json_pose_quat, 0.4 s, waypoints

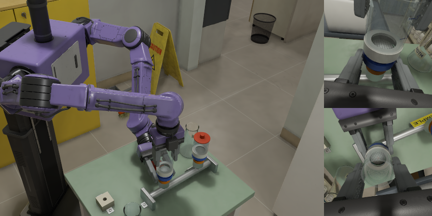R 582 -239 180, 0 0 -100, 76 65 0, 51. L 579 -235 96, 64 -70 -31, -73 -68 0, 52. Base. Camera 744 -953 955, -19 76 -62, 96 28 4
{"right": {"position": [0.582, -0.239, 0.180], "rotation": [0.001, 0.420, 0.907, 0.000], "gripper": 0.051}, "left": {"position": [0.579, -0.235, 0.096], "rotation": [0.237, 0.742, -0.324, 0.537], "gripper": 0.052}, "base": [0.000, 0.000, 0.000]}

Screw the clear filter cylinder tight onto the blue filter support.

{"right": {"position": [0.585, -0.241, 0.174], "rotation": [0.000, 0.420, 0.907, 0.000], "gripper": 0.047}, "left": {"position": [0.580, -0.236, 0.090], "rotation": [0.236, 0.746, -0.326, 0.531], "gripper": 0.043}}
